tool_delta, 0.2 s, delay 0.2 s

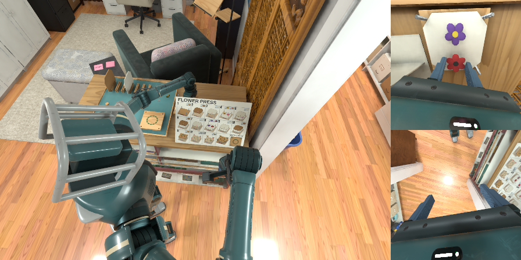R 121 630 177, 0 100 0, -41 0 91, 110. L -23 1023 849, 0 100 1, 37 -1 93, 44. Base. Camera 1952, 1 85 52, 100 -1 0

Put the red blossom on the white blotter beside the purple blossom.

R500500500 L499500522500500500515 B500500500
